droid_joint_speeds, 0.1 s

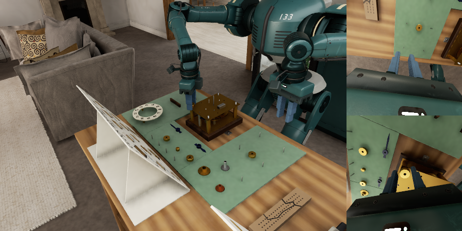R joints 102 18 -109 86 -77 76 -59, 488 -51 98, 1 0 -100, -83 -55 0, 34. L joints 121 64 -115 117 -76 88 -137, 393 286 171, 0 0 -100, -10 -99 0, 22. Torso joints 349. Base. Camera 976 634 621, -42 -72 -56, -82 56 -10

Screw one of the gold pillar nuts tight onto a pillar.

[-0.01, 0.02, -0.02, 0.01, -0.01, -0.04, -2.04, 0.69, -0.02, 0.01, -0.01, 0.01, -0.02, -0.03, 0.00, 0.80, 0.012, 0.000, 0.000, 0.00]
